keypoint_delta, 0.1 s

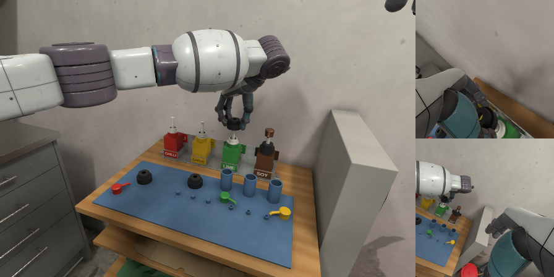R 174 -37 208, 0 100 0, 46 0 89, 119, tips 21 -14 152, 30 130 154, 6 130 155. L 99 287 715, 1 100 0, 71 -1 -71, 40, tips 22 -26 153, 30 -86 155, 6 -87 154. Camera 472, 1 44 90, 100 -2 0

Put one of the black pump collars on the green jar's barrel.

R501500500t500500500i500500500 L500520501490500509510499489t501473494i499518495m501508498
